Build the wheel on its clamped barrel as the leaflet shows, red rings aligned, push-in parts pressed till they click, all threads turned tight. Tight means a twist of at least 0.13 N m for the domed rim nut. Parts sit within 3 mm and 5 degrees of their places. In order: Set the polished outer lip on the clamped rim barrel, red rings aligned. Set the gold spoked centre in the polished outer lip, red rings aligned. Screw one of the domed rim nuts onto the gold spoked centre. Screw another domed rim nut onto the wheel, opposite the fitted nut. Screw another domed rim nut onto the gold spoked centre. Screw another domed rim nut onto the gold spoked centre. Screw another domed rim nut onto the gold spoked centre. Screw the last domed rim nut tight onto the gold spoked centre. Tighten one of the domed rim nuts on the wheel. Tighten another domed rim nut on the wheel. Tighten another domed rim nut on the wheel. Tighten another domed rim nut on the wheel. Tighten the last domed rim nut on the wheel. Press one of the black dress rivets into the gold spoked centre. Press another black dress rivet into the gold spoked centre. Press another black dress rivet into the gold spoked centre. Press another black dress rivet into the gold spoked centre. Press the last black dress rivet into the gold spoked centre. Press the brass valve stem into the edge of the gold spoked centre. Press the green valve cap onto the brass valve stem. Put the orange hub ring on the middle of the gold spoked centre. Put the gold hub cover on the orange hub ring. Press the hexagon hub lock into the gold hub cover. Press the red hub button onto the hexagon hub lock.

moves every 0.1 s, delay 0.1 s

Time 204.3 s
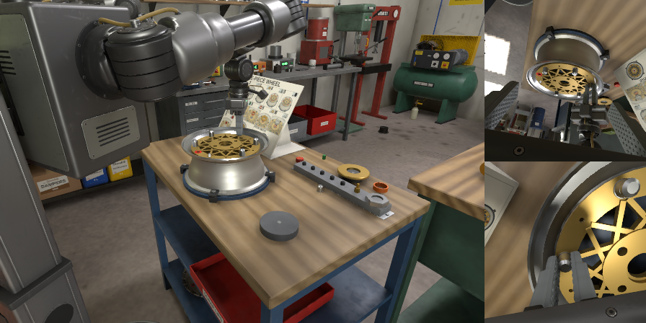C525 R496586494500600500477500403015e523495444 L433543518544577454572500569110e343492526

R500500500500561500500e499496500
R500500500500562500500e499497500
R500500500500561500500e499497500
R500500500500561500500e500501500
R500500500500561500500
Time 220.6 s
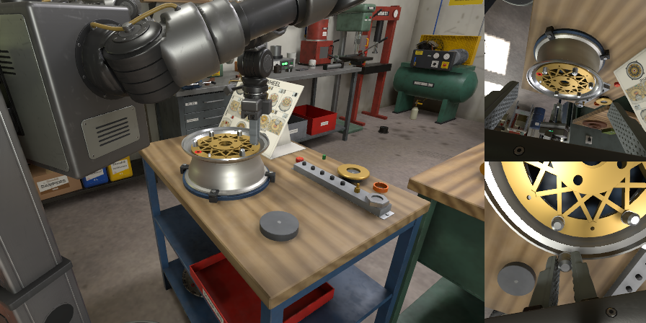C525 R506576449500600500524500597016e545481407 L433543518544577454572500569110e343492526

R467500501500460500500e484493526
R466500500500459501500
R467500500499459500500
R467501500499459500500
R467501501500460500500
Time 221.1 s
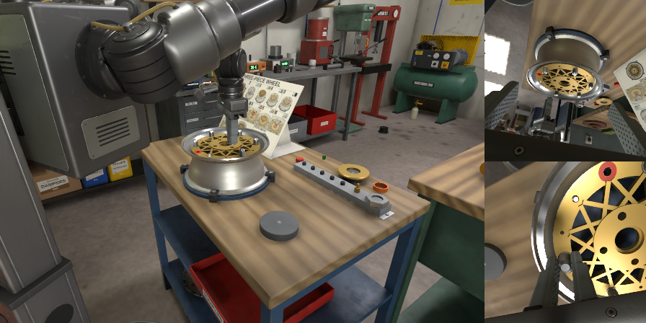C525 R491576449500600500462500592016e537479420 L433543518544577454572500569110e343492526

R468504501500461501500e480499527
R471506501500464501500
R476509500500470500500
R482511500500478500500
R489511500500487500500
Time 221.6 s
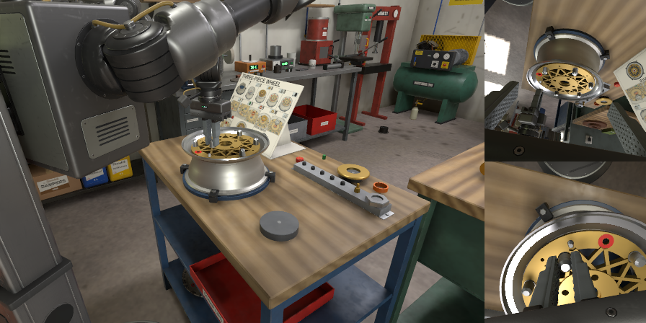C525 R476579450500600500412500548016e528479434 L433543518544577454572500569110e343492526

R496509500
R499505499500499500500
hold
hold
hold
R500501500
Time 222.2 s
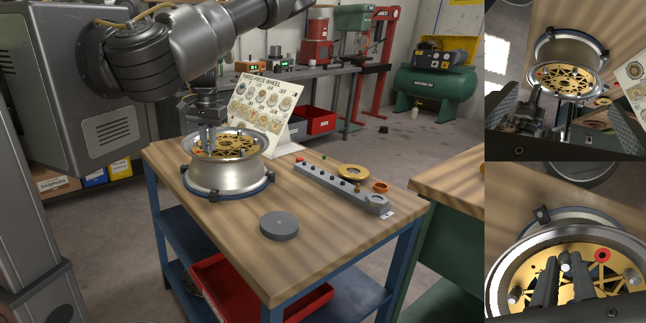C525 R474582449500600500409500541016e525483438 L433543518544577454572500569110e343492526

R500503500
R500506500
R500508500
R500508500
R500506500500503500500
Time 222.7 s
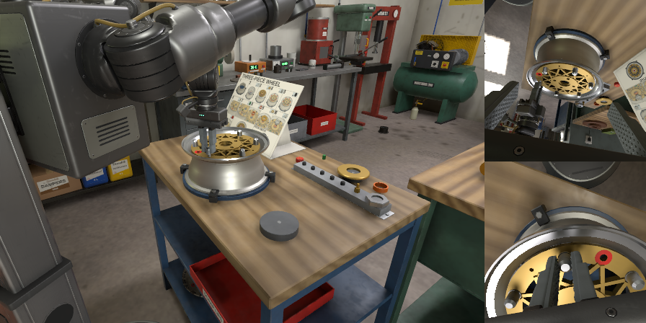C525 R474584450500600500409500541016e525485439 L433543518544577454572500569110e343492526

R500503500500522500500e501499500
R500501500501544500500
R500501500501557500500
R500501500500561500500e499498500
R500501500500561501500
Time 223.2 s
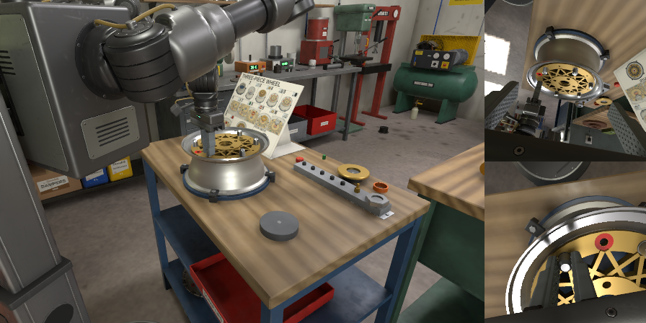C525 R474585450501600500438500578016e525485439 L433543518544577454572500569110e343492526

R500501500500561501500
R500501500500561500500e498497501
R500501499500561500500
R500501499500561500500
R500501499500560500500e499497500
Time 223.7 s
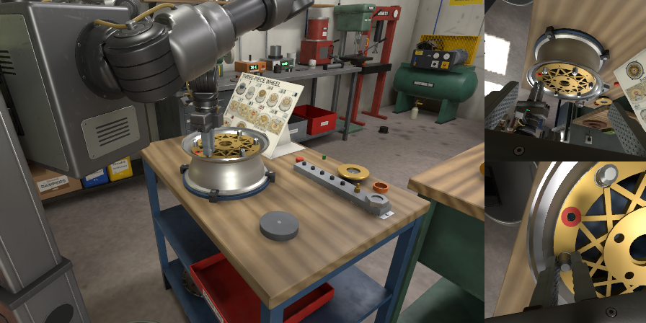C525 R474585450500600500544500590016e524484439 L433543518544577454572500569110e343492526

R500501499500560500500
R500501499500561500500
R500501499500561500500e498498501
R500501499500561500500
R500501499500560500500
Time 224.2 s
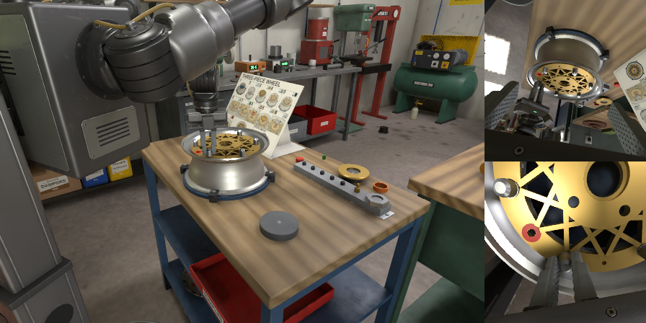C525 R474585450500600500600500508016e524482439 L433543519544577454572500569110e343492526

R500501499500560500500e497497501
R499501499500560500500
R499501499500560500500
R499501499500560500500e497498502
R499501499500561501500
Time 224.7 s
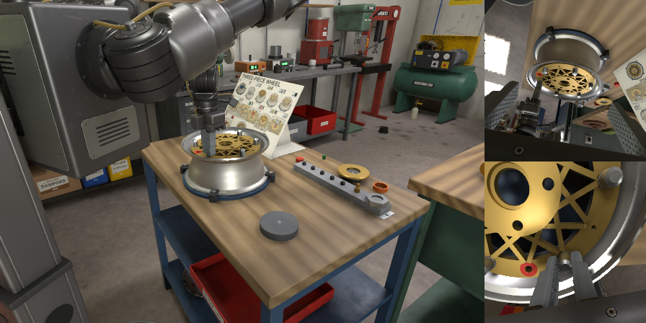C525 R474585450500600500559500419016e523481439 L433543518544577454572500569110e343492526

R499501499500560501500
R499501499500560501500e498498500
R499501499500560501500
R499501499500561500500
R499501500500560500500e497498502
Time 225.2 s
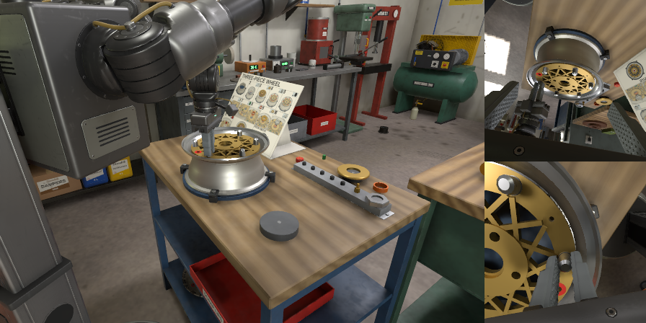C525 R474585450500600501462501408016e522479439 L433543518544577454572500569110e343492526

R499501500500560501500
R499501500500560501500
R499501500500557501500e499498500
R499501500500538501500
hold
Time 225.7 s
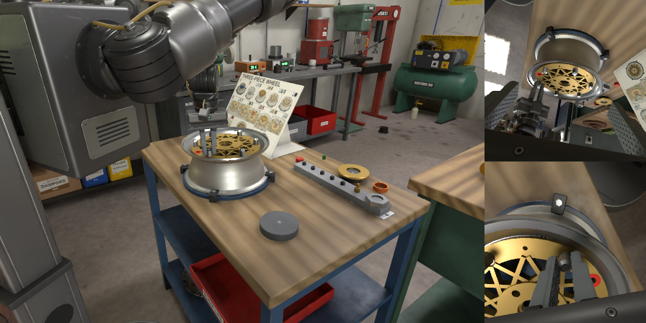C525 R474586450500600500402500480016e521478439 L433543518544577454572500569110e343492526

hold
R499501500500500500500
hold
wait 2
R499501500500500500510
R499501500500500500508
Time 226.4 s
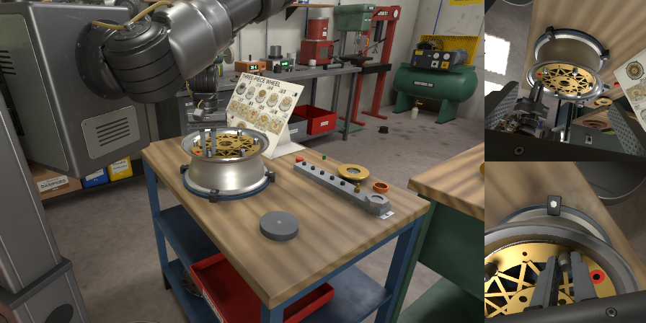C525 R474586450500600500401500488016e521478440 L433543518544577454572500569110e343492526

hold
hold
R501500500500487500500
R501500500500465500500
R500500500500447500500e502502499
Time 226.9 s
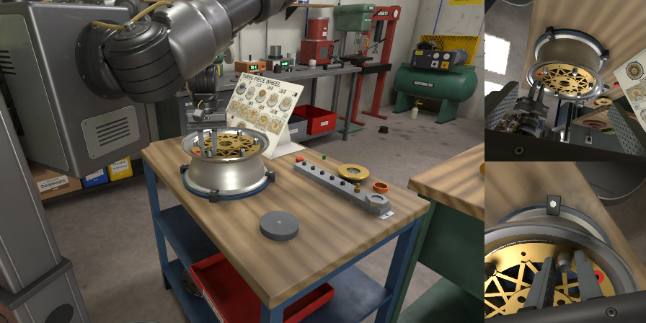C525 R474586450500600500401500487024e521478440 L433543519544577454572500569110e343492526

R500500500500439500500
R500499500500439500500
R500499499500439500500e502502499
R500500499500438500500
R500500499500438499500
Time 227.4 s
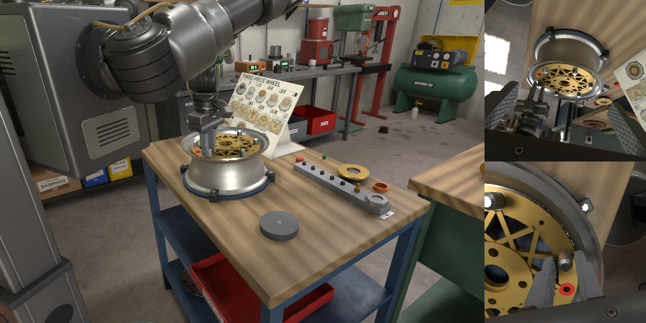C525 R474586450500600500458500409024e522480439 L433543519544577454572500569110e343492526

R500500500500439499500e500503501
R500500500500439500500
R500500501500438500500e501501500
R500500500500438500500
R500500500500439500500
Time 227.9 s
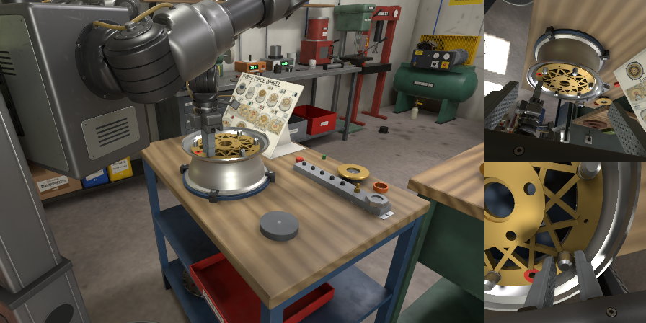C525 R474586450500600500559500419024e523481439 L433543519544577454572500569110e343492526

R500500499500439500500e502503499
R500500500500439500500
R500500500500439500500
R500500500500439500500e501502500
R500500500500438500500
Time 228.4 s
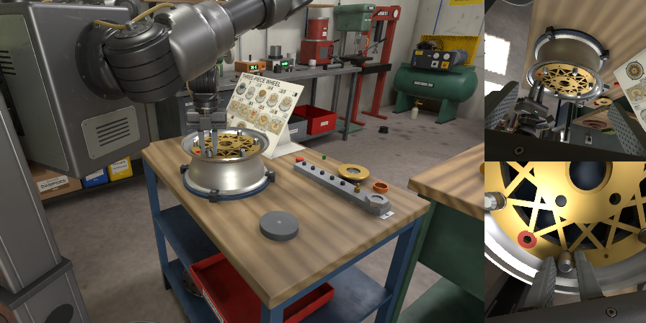C525 R474586450500600500600500510024e524483439 L433543518544577454572500569110e343492526

R500500500500438500500
R500500500500439500500e501504500
R500500500500439500500
R500500500500439500500e500501500
R500500500500439500500
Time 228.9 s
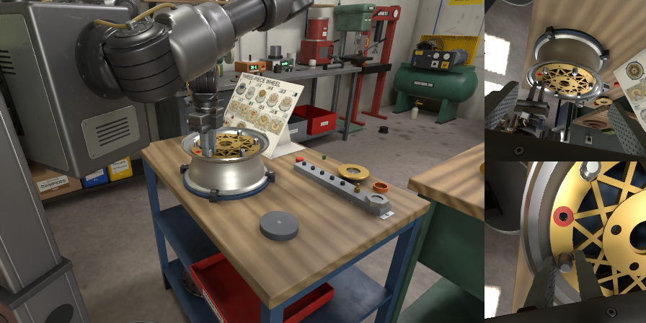C525 R474586450500600500550500586024e524484439 L433543518544577454572500569110e343492526

R500500500500438500500
R500500499500439500500e503502499
R500500499500439500500
R500500500500439500500
R500500500500439500500e500503500
